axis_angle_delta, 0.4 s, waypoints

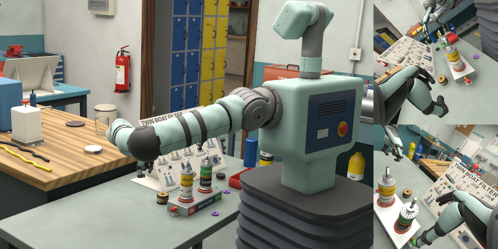R 394 37 187, -12 23 -97, 88 48 0, 81, tips 12 -10 103, 18 89 104, 3 89 106. L 378 339 148, -16 -10 -98, -50 87 -1, 21, tips 14 -16 90, 14 -63 92, 5 -36 62. Base. Camera -837 1138 722, 76 -60 -26, -61 -79 4

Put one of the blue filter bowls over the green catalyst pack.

right position: 2.9 -6.8 -0.2; rotation: 0.99 0.13 -0.04 0.7; gripper: 7.3; thumb: 0.0 0.8 0.1; index: 0.0 -0.8 0.1; middle: 0.0 -0.4 -0.1
left position: 0.0 0.0 0.0; gripper: 2.1; thumb: 0.0 0.0 0.0; index: 0.0 0.0 0.0; middle: 0.0 0.0 0.0
base: 0.0 0.0 0.0
